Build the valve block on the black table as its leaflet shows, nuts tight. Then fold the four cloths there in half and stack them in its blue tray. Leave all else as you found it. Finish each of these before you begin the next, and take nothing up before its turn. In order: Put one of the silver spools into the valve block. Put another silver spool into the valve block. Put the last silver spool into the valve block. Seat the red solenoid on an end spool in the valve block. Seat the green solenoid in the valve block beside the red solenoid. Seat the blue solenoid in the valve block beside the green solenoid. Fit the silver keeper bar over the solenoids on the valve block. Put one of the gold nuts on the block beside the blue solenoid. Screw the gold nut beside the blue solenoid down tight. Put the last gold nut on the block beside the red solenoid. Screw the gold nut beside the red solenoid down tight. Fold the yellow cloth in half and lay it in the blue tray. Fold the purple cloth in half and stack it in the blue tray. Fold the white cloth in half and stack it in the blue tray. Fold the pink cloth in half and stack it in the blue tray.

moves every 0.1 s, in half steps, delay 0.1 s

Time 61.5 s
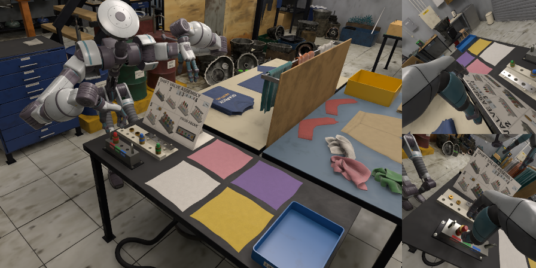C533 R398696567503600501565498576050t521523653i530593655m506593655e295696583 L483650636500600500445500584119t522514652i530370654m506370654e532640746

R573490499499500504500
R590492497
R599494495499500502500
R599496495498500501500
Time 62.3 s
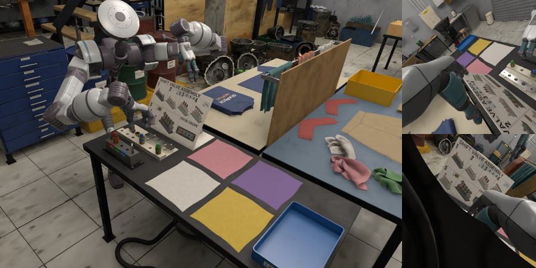C533 R432695565500600500565500576050t521523653i530593655m506593655e327692578 L484650636500600500445500584119t522514652i530370654m506370654e532640746

R583530491
R572536493
R555544494
R536552495
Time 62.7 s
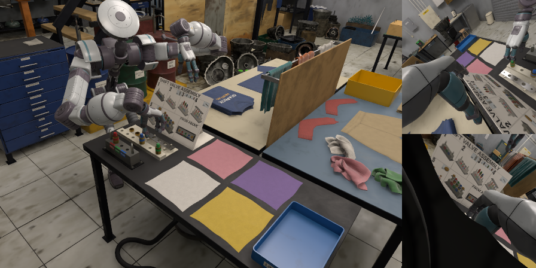C533 R449701563500600500564500576050t521523653i530593655m506593655e341691579 L484650636500600500445500584119t522514652i530370654m506370654e532639746

R520566495
R511578497
R504576499
R500566500e488528507
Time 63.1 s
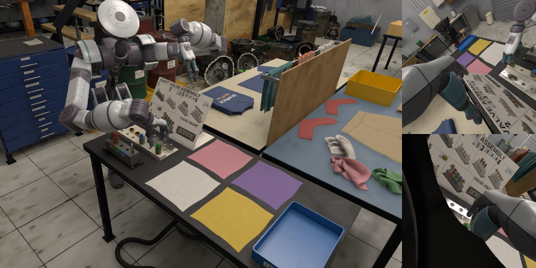C533 R453714563500600500565500576050t521523653i530593655m506593655e345696581 L483650636500600500445500584119t522514652i530370654m506370654e532639746

R500544500e489516503
R498528499
R500510500
hold
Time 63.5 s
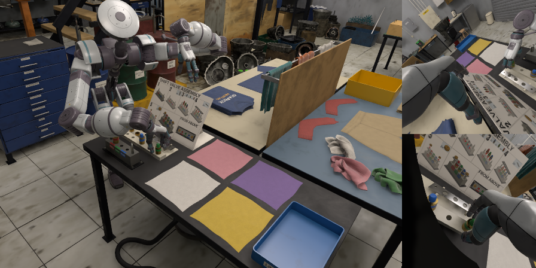C533 R453723563500600500565500576050t521523653i530593655m506593655e343701582 L484650636500600500445500584119t522514652i530370654m506370654e532640746

R500500500
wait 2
Rt500505500i500496500m500496500
Rt500507500i500495500m500495500
Ri500495500m500495500
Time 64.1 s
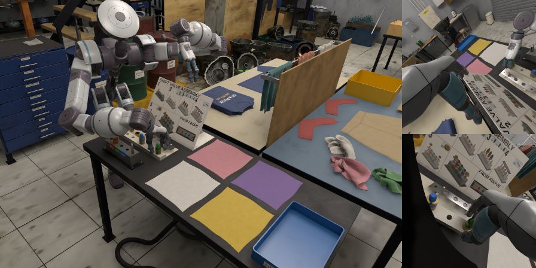C533 R453723563500600500565500576045t521525653i530591655m506591655e343701582 L484650636500600500445500584119t522514652i530370654m506370654e532640746

Rt500504500i500495500m500495500
Rt500504500i500495500m500495500
Ri500495500m500495500
Rt500504500i500495500m500495500
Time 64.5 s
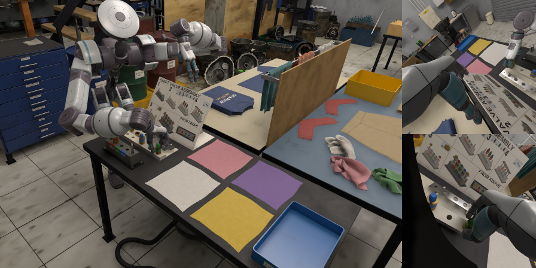C533 R453723563500600500565500576033t522531653i530584655m506585655e342701582 L484650636500600500445500584119t522514652i530370654m506370654e532640746

Rt500504500i500495500m500495500
Rt500504500i500495500m500495500
Rt500504500i500495500m500499500
Rt499500500i500494500m500501500
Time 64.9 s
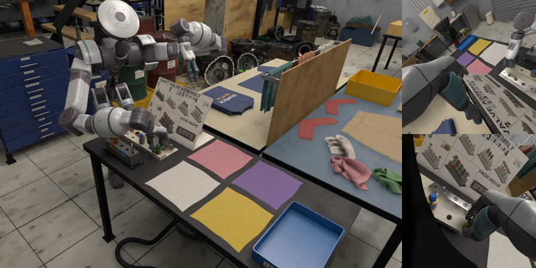C533 R453723563500600500565500576024t522535653i530579655m506580655e343701582 L484650636500600500445500584119t522514652i530370654m506370654e532640746

Rt500505499i500497499m500497499
Rt501511497i500494497m500495498
Rt501508498i500497498m500496499
Rt501509498i500496499
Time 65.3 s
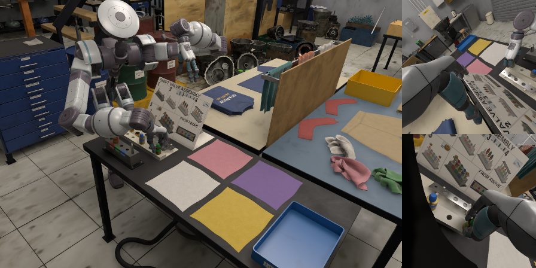C533 R453723563500600500565500576021t522537653i530576654m505579654e343701582 L484650636500600500445500584119t522514652i530370654m506370654e532640746

Rt501510498i500495499m501496499
Rt501510497
Rt500511497i500493498m501494498
hold
hold
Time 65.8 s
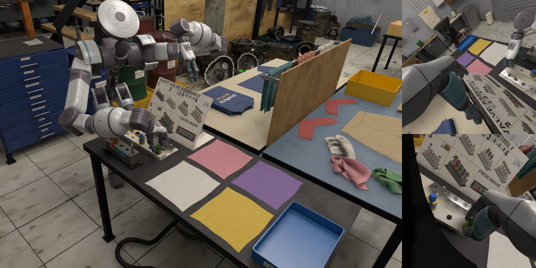C533 R453723563500600500565500576020t522537653i530576654m506579655e342701582 L484650636500600500445500584119t522514652i530370654m506370654e532640746

R500496500
R500492500
R500484500
R500480500
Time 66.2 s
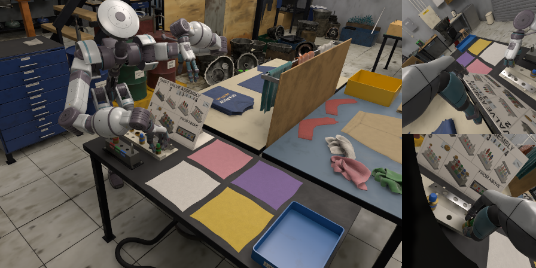C533 R453722563500600500565500576020t522537653i530576654m506579655e343701582 L484650636500600500445500584119t522514652i530370654m506370654e532640746

R500474500t501512497m500494498
R500472500
R500472500t501514497i499493498
R498474499t501515496i499491498m500493498
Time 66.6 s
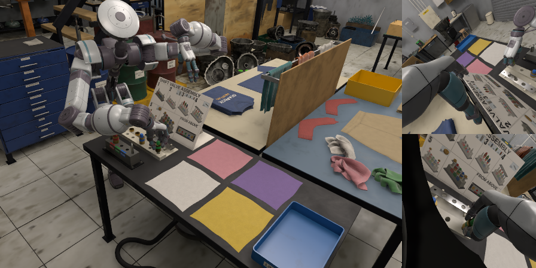C533 R453718563500600500565500576020t522537653i530576654m506579655e343699581 L484650636500600500445500584119t522514652i530370654m506370654e532640746

R494466498t501516495i499491497
R488456497
R482452499
R473458501
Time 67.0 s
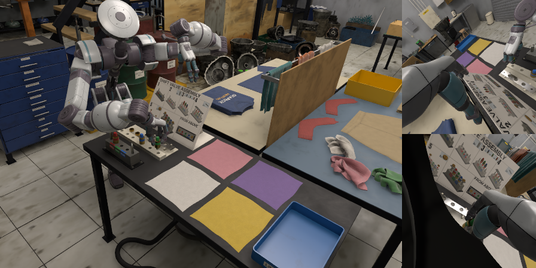C533 R452711562500600500565500576019t522538653i530576654m505579655e343696580 L484650636500600500445500584119t522514652i530370654m506370654e532640746

R460466510
R447472521
R434476528e437504495
R429478533e431502496
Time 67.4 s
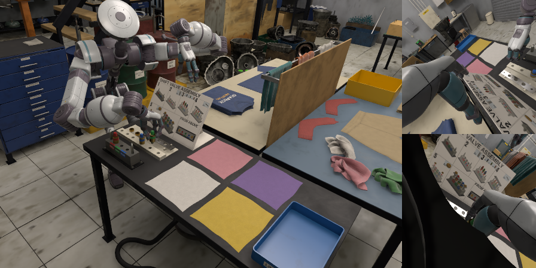C533 R444704564500600499565500576019t522538653i530576654m505579655e337695579 L484650636500600500445500584119t521514652i530370654m506370654e532640746

R426478530
R427484526
R432490513
R438494498t501515496m501492497
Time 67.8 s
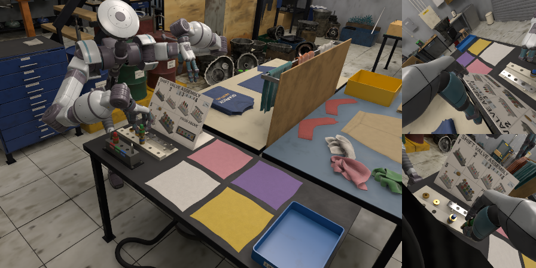C533 R429700570501600499565500576019t522538653i530576654m505579655e323696579 L483650636500600500445500584119t522514652i530370654m506370654e532640746

R443498482
R444504470
R444508462
R446514461
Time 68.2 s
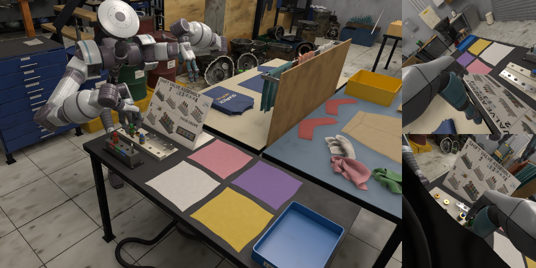C533 R417699568501600499565500576019t522538653i530576654m506579655e313696580 L484650636500600500445500584119t522514652i530370654m506370654e532640746

R456520465
R466522472
R480520480
R491516487499500502500e489496501
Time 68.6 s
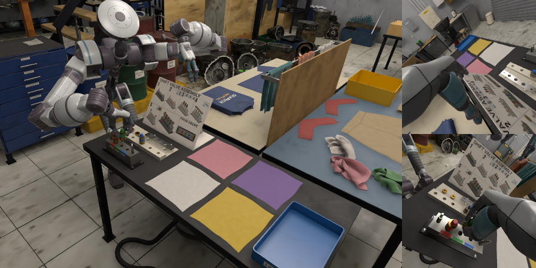C533 R408703561501600500565500576019t522538653i530576654m506579655e306697581 L483650636500600500445500584119t522514652i530370654m506370654e532640746

hold
hold
hold
hold
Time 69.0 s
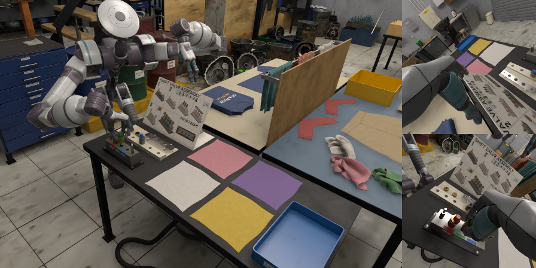C533 R407705559500600500565500576019t522538653i530576654m506579655e304697581 L484650636500600500445500584119t522514652i530370654m506370654e532639746

R498500499
R498502499501500498500
R498504499501500496500
R498506501503500495500
hold
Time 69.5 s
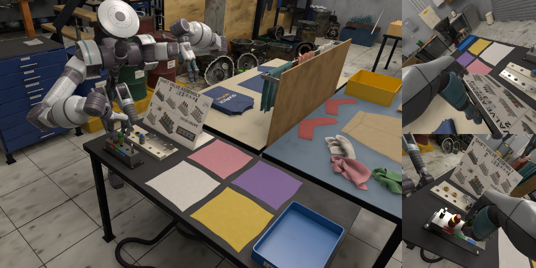C533 R407706559501600500565499576019t522538653i530576654m506579655e304697582 L484650636500600500445500584119t522514652i530370654m506370654e532639746

R500502500501500496500
R502502501
R500506500
R500506500
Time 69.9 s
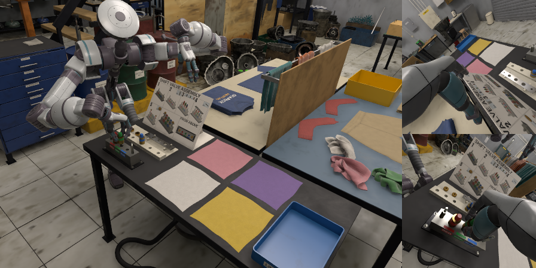C533 R407707559504600501565497576019t522538653i530576654m506579655e302698582 L484650636500600500445500584119t522514652i530370654m506370654e532639746

R500508500
R500508500
R500508500
R500506500
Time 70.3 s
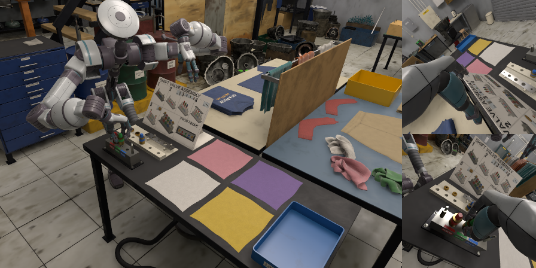C533 R407708559504600501565497576019t522538653i530576654m506579655e302699583 L484650636500600500445500584119t522514652i530370654m506370654e532639746

R500508500
R500508500
R500508500
R500506500
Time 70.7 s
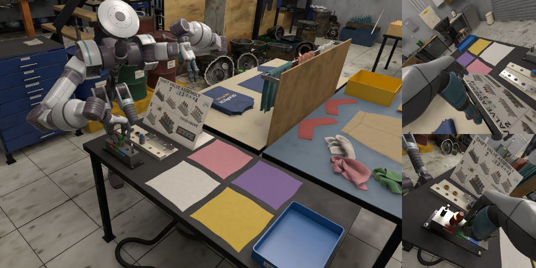C533 R407710559504600501564497576019t522538653i530576654m506579655e302700583 L484650636500600500445500584119t522514652i530370654m506370654e532639746

hold
hold
hold
R499500502t500508498i500496499m500496498
Rt500501500i500499500m500499500
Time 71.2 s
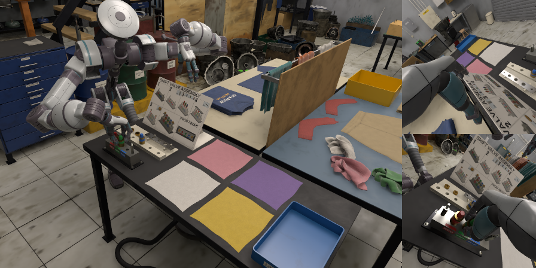C533 R407711559504600501565497576019t522538653i530576654m506579655e302700583 L484650636500600500445500584119t522514652i530370654m506370654e532639746

R500500500t500499500i500501500m500501500
hold
Rt500500499i500501500m500501500
Rt500499500i500502500m500501500
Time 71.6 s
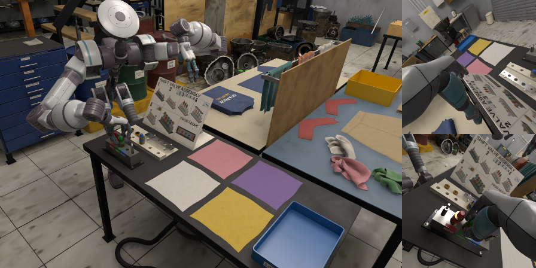C533 R407711559504600501565497576023t522535653i530577654m505580655e302700583 L484650636500600500445500584119t522514652i530370654m506370654e532639746

Rt500495500i500505500m500505500
Rt500491500i500509500m500508499
Rt500489500i500512500m500510499
Ri500511500m500508499
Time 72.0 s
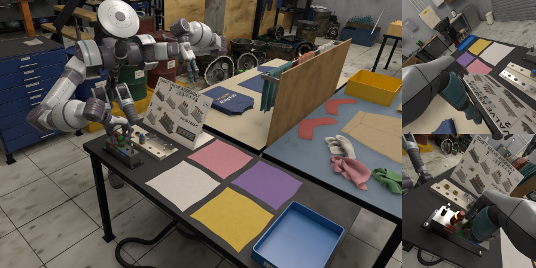C533 R407711559504600501565497576032t522531653i530582654m505585655e302700583 L484650636500600500445500584119t522514652i530370654m506370654e532639746

hold
hold
hold
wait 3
R500490500
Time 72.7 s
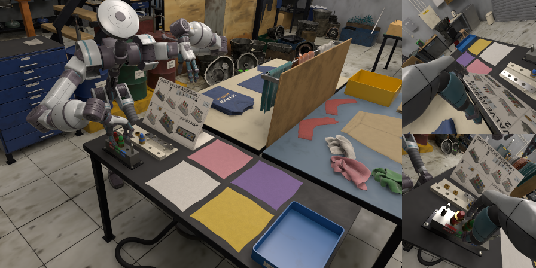C533 R407711559504600501565497576049t522523653i530593654m505593654e302700583 L484650636500600500445500584119t522514652i530370654m506370654e532639746

R500474500
R500452500
R499436502
R501438502
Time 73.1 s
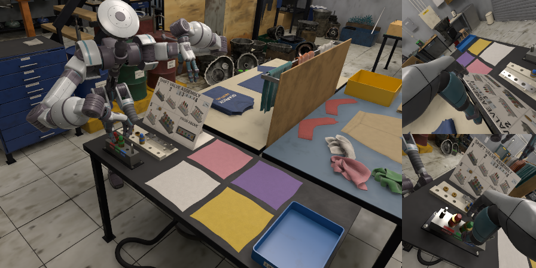C533 R407704559504600501565497576049t522523653i530593654m505593654e303698582 L484650636500600500445500584119t522514652i530370654m506370654e532639746

R508448508499500502500
R526468528499500504500
R548478552499500504500e534490490
R560492568499500504500
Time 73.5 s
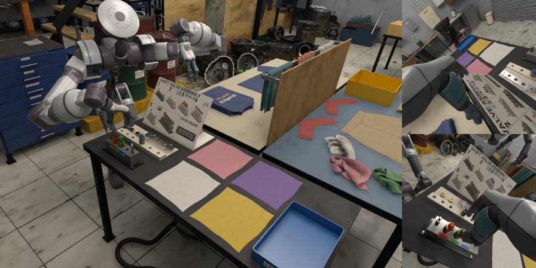C533 R410695563502600501565498576049t522523653i530593654m505593654e307694580 L483650636500600500445500584119t522514652i530370654m506370654e532639746

R562498571499500504500
R558518568
R554536562
R542554551
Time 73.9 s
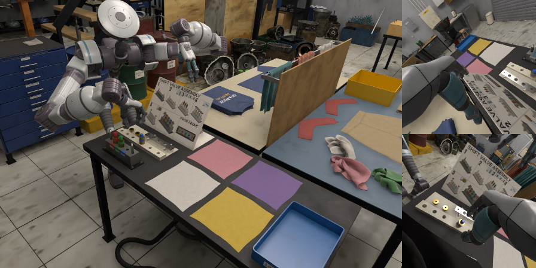C533 R422696577500600500565500576049t522523653i530593654m505593654e315695579 L484650636500600500445500584119t522514652i530370654m506370654e532640746

R529564537
R517574521
R508580510
R501576502e481530516
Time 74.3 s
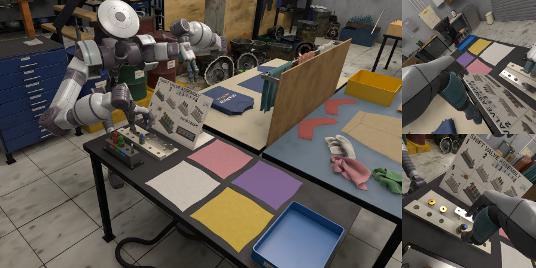C533 R428708583500600500565500576049t522523653i530593654m505593654e318703582 L484650636500600500445500584119t522514652i530370654m506370654e532640746

R500566500
R500546500
R500530500
R500512500
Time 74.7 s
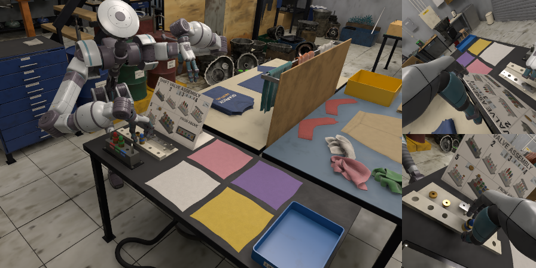C533 R428722584500600500565500576049t522523653i530593654m505593654e315708585 L483650636500600500445500584119t522514652i530370654m506370654e532639746

R500504500
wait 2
Rt499505500i500497500m500497500
Rt499506500i500496500m500496500
Ri500496500m500496500
